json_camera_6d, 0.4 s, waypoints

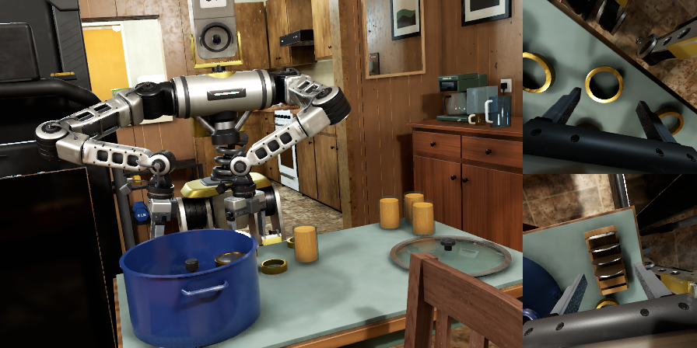R -275 175 1267, -12 97 21, -31 -23 92, 78. L -36 175 1369, 9 97 22, 76 -21 62, 90. Base. Camera 492, -9 -98 -18
{"right": {"position": [-0.275, 0.175, 1.267], "rotation": [-0.942, -0.041, -0.332, -0.314, -0.235, 0.920], "gripper": 0.078}, "left": {"position": [-0.036, 0.175, 1.369], "rotation": [-0.649, -0.111, 0.752, 0.755, -0.211, 0.621], "gripper": 0.090}, "base": [0.000, 0.000, 0.000]}

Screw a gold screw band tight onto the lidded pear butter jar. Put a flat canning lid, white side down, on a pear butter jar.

{"right": {"position": [-0.275, 0.175, 1.267], "rotation": [-0.943, -0.041, -0.332, -0.314, -0.235, 0.920], "gripper": 0.078}, "left": {"position": [-0.050, 0.184, 1.372], "rotation": [-0.653, -0.087, 0.752, 0.752, -0.188, 0.632], "gripper": 0.090}, "base": [0.000, 0.000, 0.000]}
